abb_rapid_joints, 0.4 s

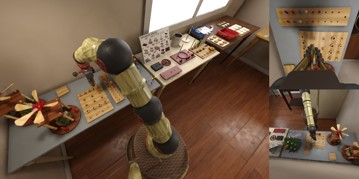R joints -25 37 -5 92 5 54 98, 631 305 912, 1 8 -100, -97 -25 -2, 3. Torso joints 112. Base. Camera 43 168 1590, 50 -21 -84, -38 -92 0
MoveAbsJ [-25.2,37.4,-5.5,91.7,4.7,53.9,98.0], vmax, fine, tool0;
g_MoveTo 3.1;
Set_torso [111.7];
Set_base [0.0,0.0,0.0];

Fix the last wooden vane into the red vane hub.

MoveAbsJ [-22.1,35.3,-5.4,91.8,28.1,55.3,62.7], vmax, fine, tool0;
g_MoveTo 0.0;
Set_base [-0.1,-0.1,0.0];
